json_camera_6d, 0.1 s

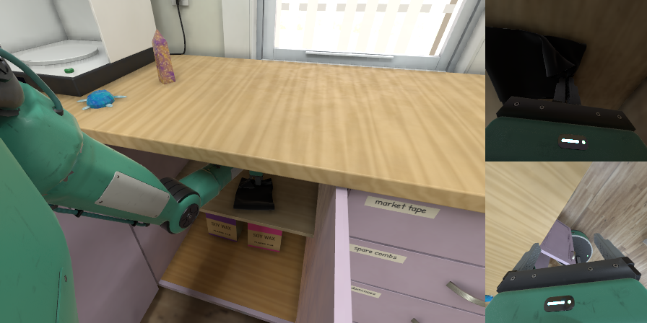R 374 -86 187, 2 80 60, 47 53 -71, 110. L 61 75 951, 6 69 72, 18 -72 67, 5. Camera 1133, -2 -80 -61
{"right": {"position": [0.374, -0.086, 0.187], "rotation": [0.885, -0.292, 0.363, 0.465, 0.529, -0.710], "gripper": 0.110}, "left": {"position": [0.061, 0.075, 0.951], "rotation": [-0.982, -0.090, 0.164, 0.178, -0.717, 0.673], "gripper": 0.005}}

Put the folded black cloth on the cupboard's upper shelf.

{"right": {"position": [0.374, -0.085, 0.187], "rotation": [0.885, -0.293, 0.362, 0.465, 0.530, -0.709], "gripper": 0.110}, "left": {"position": [0.061, 0.075, 0.953], "rotation": [-0.982, -0.090, 0.165, 0.178, -0.721, 0.670], "gripper": 0.006}}
